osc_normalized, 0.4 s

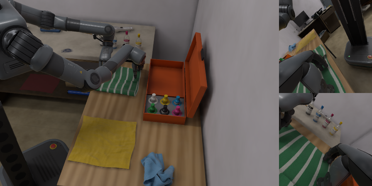R 678 -109 26, 0 1 -100, 69 72 0, 52, tips 17 13 123, 27 81 124, 6 81 124, -13 40 67. L 544 38 23, 0 -1 -100, 68 73 -1, 52, tips 17 -13 123, 27 -81 125, 6 -81 124, -13 -40 67. Base. Camera -104 -1124 1027, 46 58 -67, 80 -60 4

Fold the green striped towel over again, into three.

[0.133, 0.143, 0.011, 0.000, 0.000, 0.000, -0.08, 0.000, 0.000, 0.000, 0.000, 0.000, 0.000, 0.000, 0.000, 0.000, 0.000, 0.000, 0.000, 0.141, 0.164, 0.013, 0.000, 0.000, 0.000, -0.08, 0.000, 0.000, 0.000, 0.000, 0.000, 0.000, 0.000, 0.000, 0.000, 0.000, 0.000, 0.000, 0.000, 0.000, 0.000]
